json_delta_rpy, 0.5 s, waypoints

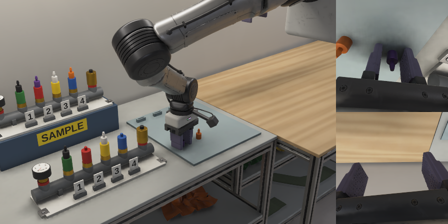R 380 -202 1057, 0 0 -100, 0 100 0, 94. L 303 299 782, 0 0 -100, -1 100 0, 33. Base. Camera -408 1152 1428, 60 -67 -44, -75 -66 -1

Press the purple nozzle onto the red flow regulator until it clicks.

{"right": {"position": {"x": 0.0, "y": -0.1, "z": 0.2}}, "left": {"position": {"x": 0.0, "y": 0.1, "z": 1.0}, "grip": 0.00}, "base": {"forward": 0.0, "left": -0.1, "turn_left": 0.0}}
